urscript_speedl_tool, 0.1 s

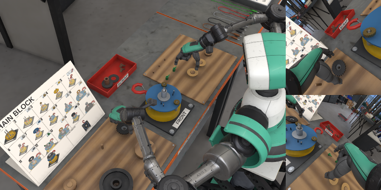R 201 1028 1021, -7 99 -12, -95 -3 32, 56, tips 15 -2 124, 15 96 126, 6 43 74, -10 41 66, -22 40 59. L -81 1107 751, 0 100 0, 60 0 -80, 87, tips 15 4 125, 24 -98 125, 6 -97 125, -10 -40 66, -22 -39 59. Base. Camera 2048, 0 77 63, 100 0 0

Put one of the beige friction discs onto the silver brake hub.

speedl(in_tool([-0.186, -0.055, 0.095, 0.05, 0.16, 0.01]), a=5) # right
rq_move(107) # right
set_thumb([0.000, 0.000, 0.000]) # right
set_index([0.000, 0.000, 0.000]) # right
set_middle([0.000, 0.000, 0.000]) # right
set_ring([0.000, 0.000, 0.000]) # right
set_little([0.000, 0.000, 0.000]) # right
speedl(in_tool([0.000, 0.000, 0.000, 0.00, 0.00, 0.00]), a=5) # left
rq_move(24) # left
set_thumb([0.000, 0.000, 0.000]) # left
set_index([0.000, 0.000, 0.000]) # left
set_middle([0.000, 0.000, 0.000]) # left
set_ring([0.000, 0.000, 0.000]) # left
set_little([0.000, 0.000, 0.000]) # left
set_base([0.000, 0.000, 0.00])
